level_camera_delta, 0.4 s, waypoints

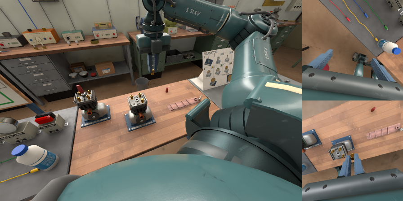R 7 207 393, -1 100 0, 96 1 29, 10. L -532 237 -57, 0 100 -1, 61 0 79, 110. Base. Head -40 45. Camera 496, 0 71 71, 100 0 0

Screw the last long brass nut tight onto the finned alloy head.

R429511438499425500497 L500500500 B500500500
